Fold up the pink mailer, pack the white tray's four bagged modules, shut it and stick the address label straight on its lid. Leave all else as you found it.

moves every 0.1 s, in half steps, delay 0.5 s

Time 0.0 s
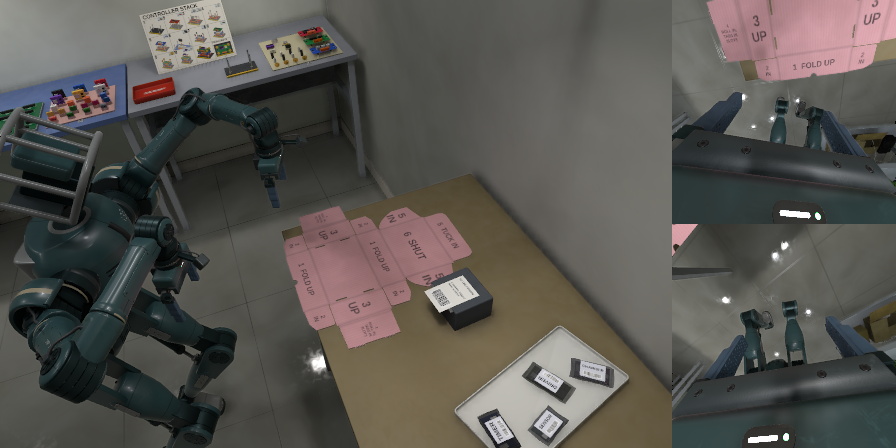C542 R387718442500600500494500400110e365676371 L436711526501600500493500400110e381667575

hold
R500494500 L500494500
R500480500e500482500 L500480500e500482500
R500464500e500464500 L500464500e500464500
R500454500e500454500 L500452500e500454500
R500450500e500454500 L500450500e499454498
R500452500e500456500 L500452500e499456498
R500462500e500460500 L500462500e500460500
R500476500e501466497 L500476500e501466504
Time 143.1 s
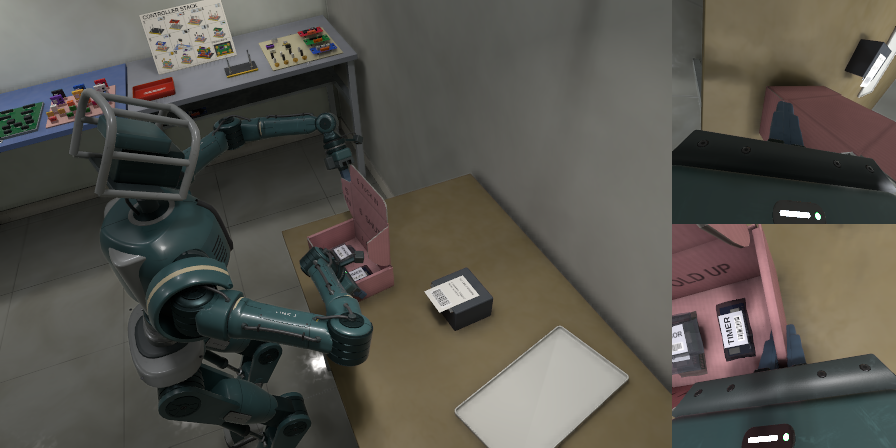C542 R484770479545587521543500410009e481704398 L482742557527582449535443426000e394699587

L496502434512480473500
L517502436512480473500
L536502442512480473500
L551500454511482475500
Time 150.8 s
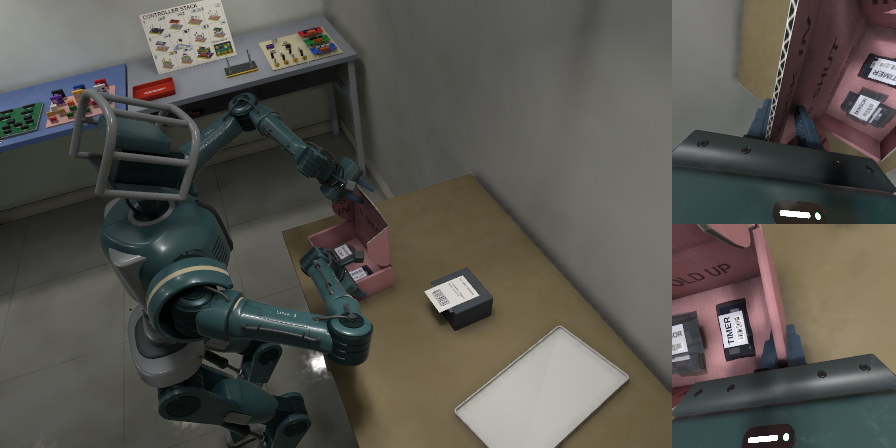C542 R484770479546586521542500409009e481705398 L494719525561574529433567469032e416672568

L513496506488498527522
L512496505485500532500
L511496501485500532519
L506498500483500533500
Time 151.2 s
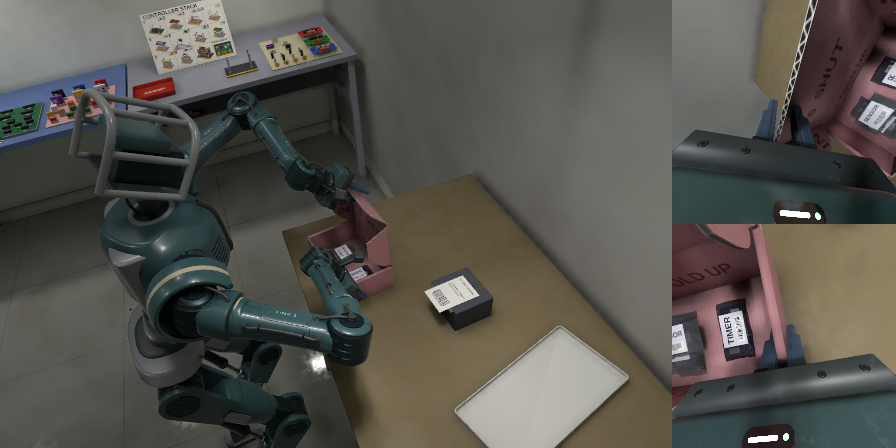C542 R484770479546586521542500409009e481705398 L493719524569565532441576472020e416671568

L506500500483500533540
L512508505485500532540
L514516504485500532540e523508474
L492528494487500525536
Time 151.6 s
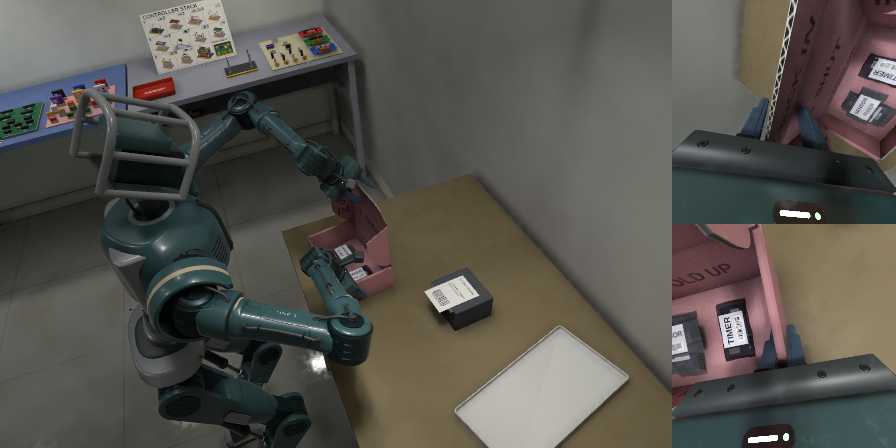C542 R484770479546586521542500409009e481705398 L495719526555579527428561466047e416671568

L468536485494500514500
L464542484502500499500
L474550491508500487500
L487558498514500477500
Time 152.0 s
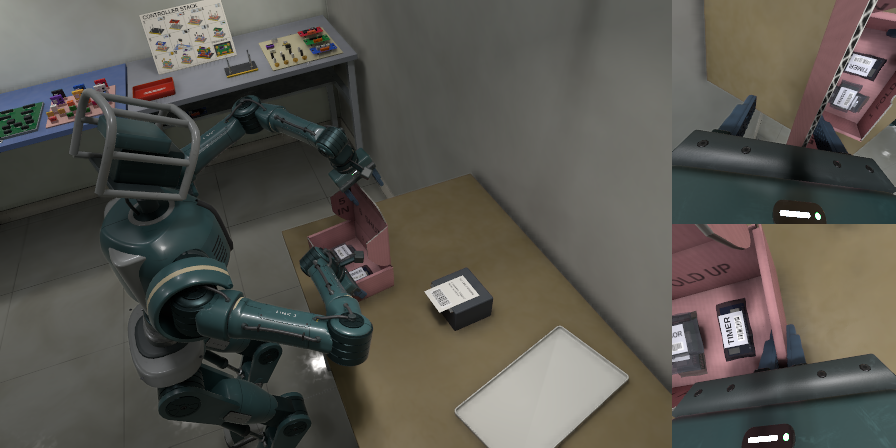C542 R484770479546586521543500409009e481705398 L497720526530594515415534460083e421672563

L497560505516500472500
L509554508514500470500
L518546511512500473500
L523538512510500478500
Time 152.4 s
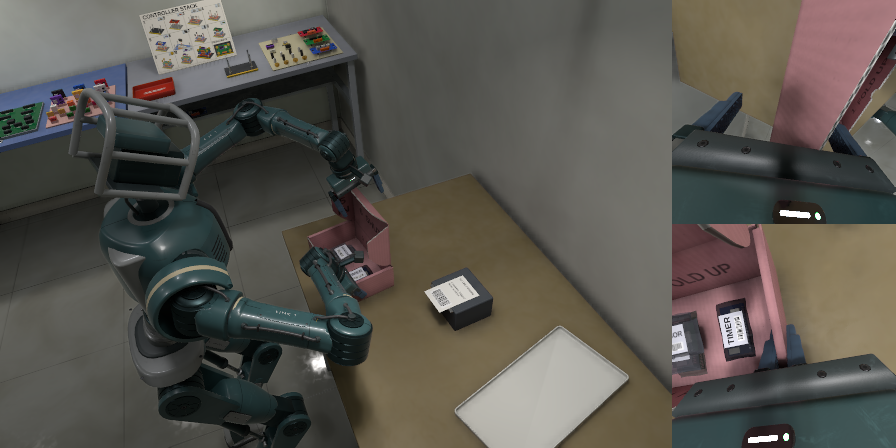C542 R484770479546586521542500409009e481705398 L491726523528595513414530459110e420674564

L520532510509500482500
L506526506e503506497
L489518497499500498500
L462514485497500505500
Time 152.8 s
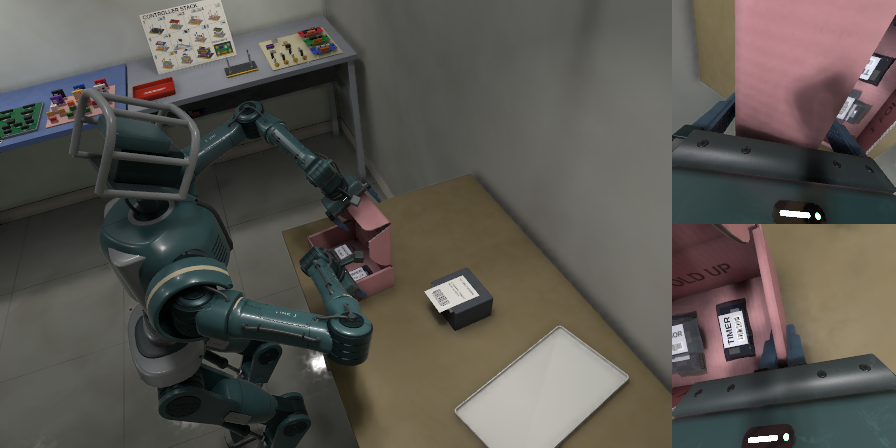C542 R484770479546586521542500409009e481705398 L491736523545587521422550463110e419678567

L439514473495500512500
L438516469494500514500
L445516473493500517500
L448518477493500517500
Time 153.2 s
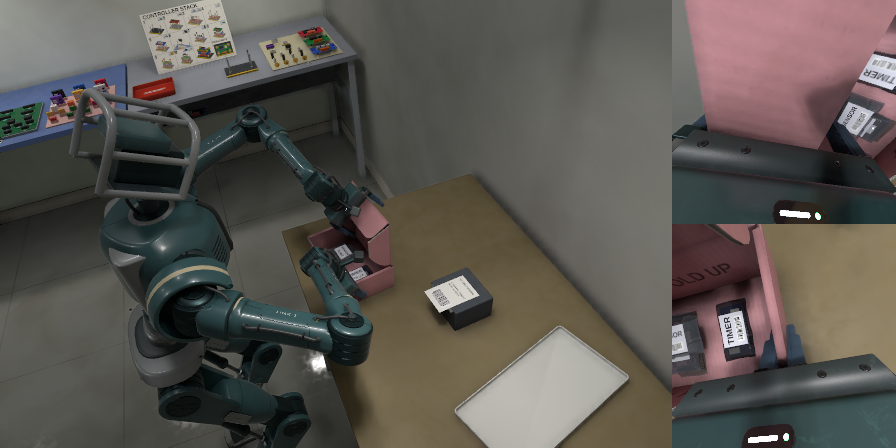C542 R484770479546586521542500409009e481705398 L492742524553581525427559465110e419681567

L453514479492500519500
L483480493491500524500e499486498
L517438507488500527500e498466494
L533414511486500528500
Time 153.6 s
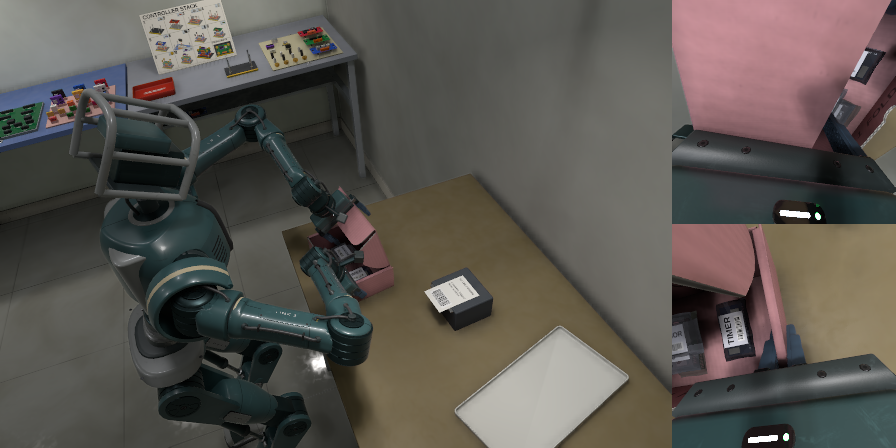C542 R484770479546586521543500409009e481705398 L480745518545586521422550463110e418682569

L530410509488500527500
L520408504488500527500
L508408499488500527500
L504410501488500527500
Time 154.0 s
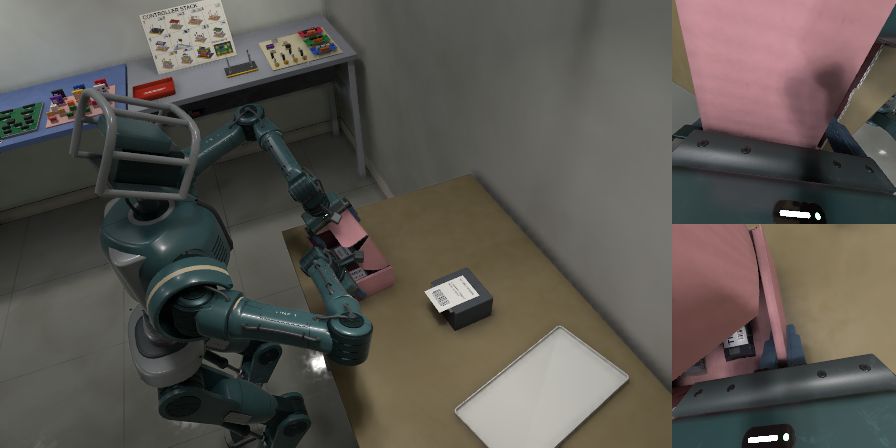C542 R484770479546586522543500410009e481705398 L475742516533593516416537460110e418681569

L509416503487498525500e518466463
L533448512488498523500
L558480524492500519500
L556500524493500517500
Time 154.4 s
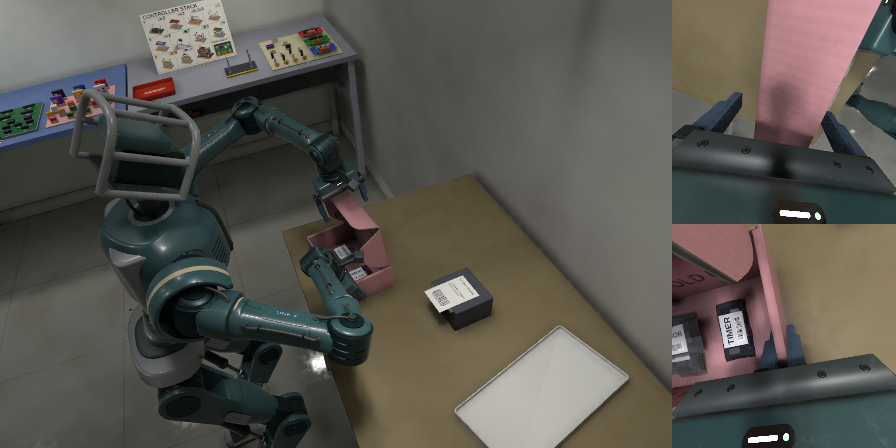C542 R484770479546586522543500410009e481705398 L480723518513599506410514458110e419674566

L530504514
hold
hold
hold
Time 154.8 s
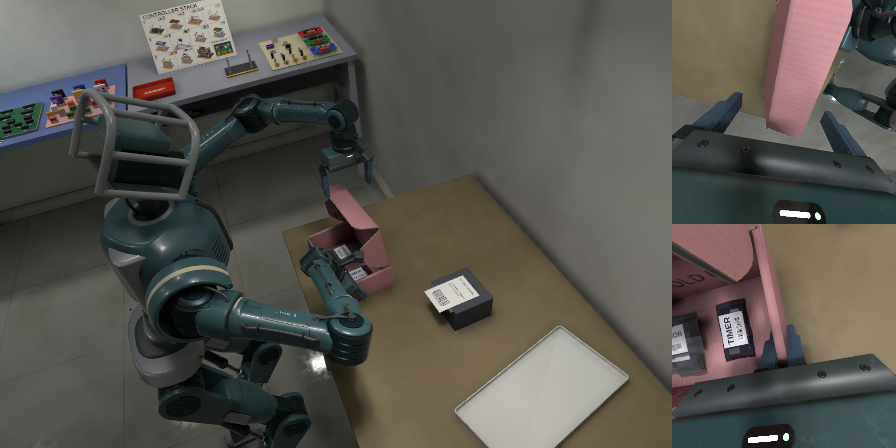C542 R484770479546586522543500410009e481705398 L486708521493600496410492458110e425669555

hold
hold
hold
hold
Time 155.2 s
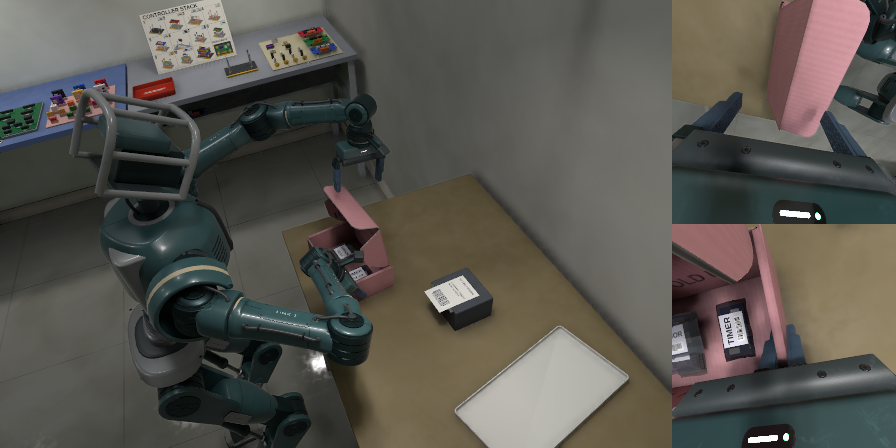C542 R484770479546586522543500410009e481705398 L489709523489599495410488457110e427670550

L507512502506500486460
L512522505514500472460
L511526509516500465460
L513524508516500465460e475494540
L511524507514500466463e477490533
L510524505515500468500e476496531
L511526507517500467500
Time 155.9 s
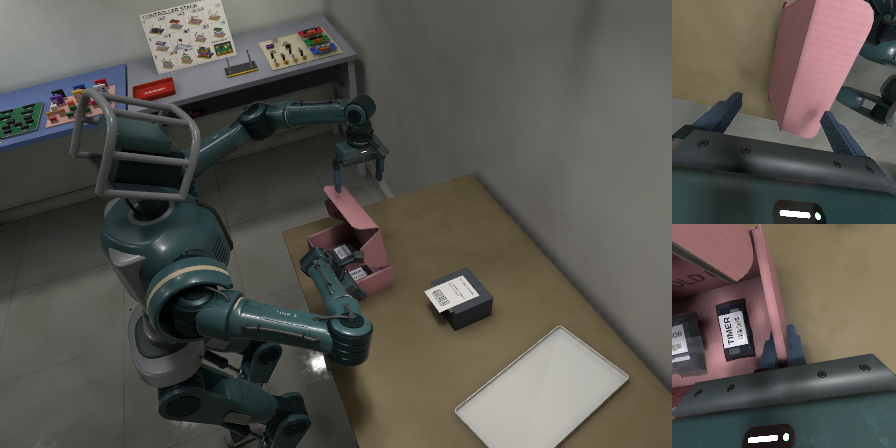C542 R484770479546586522543500410009e481705398 L490710523496600498410496457106e425670554

L511528509516500465500
L511532509516500465500
L509536508517500469485
L504532507515500476500
